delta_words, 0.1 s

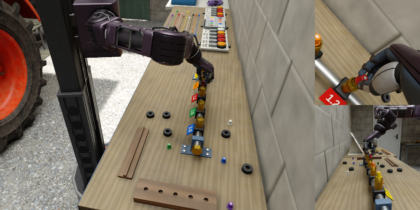R 195 513 858, 0 100 0, 100 0 -4, 5, tips 12 31 105, 21 49 106, 5 48 105, -8 35 50, -18 34 45. Base. Camera 1495, 0 60 80, 100 0 0

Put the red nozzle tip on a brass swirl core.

R down 15 close 5t501508497i499494498m500497499r500500500l500500501 B500500500
